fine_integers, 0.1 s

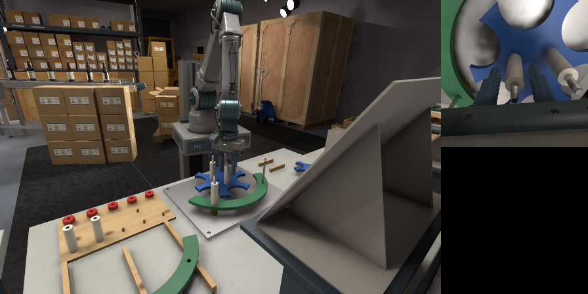R 435 -31 100, 0 0 -100, -77 -63 0, 38. Base. Camera 1098 -338 470, -86 36 -36, 38 93 2
43515,-3145,10029,-28379,13419,-16,3792,0,0,0

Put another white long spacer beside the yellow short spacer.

43519,-3138,12320,-28378,13418,-28,3792,-7,2,0
